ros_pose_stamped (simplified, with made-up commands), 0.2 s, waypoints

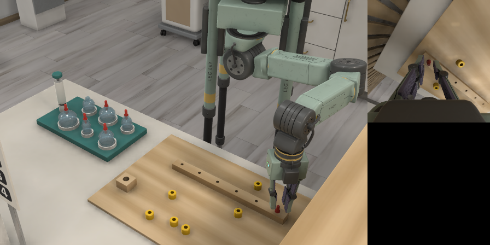R 736 188 72, 0 0 -100, 34 -94 0, 21. Camera 1576 190 883, -78 -23 -58, -28 96 0
pose: {position: {x: 0.7358, y: 0.1882, z: 0.0718}, orientation: {x: 0.985, y: 0.174, z: 0.001, w: 0.000}}
gripper: {position: 0.0213}

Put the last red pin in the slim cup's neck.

pose: {position: {x: 0.7359, y: 0.1882, z: 0.0598}, orientation: {x: 0.985, y: 0.174, z: 0.000, w: 0.000}}
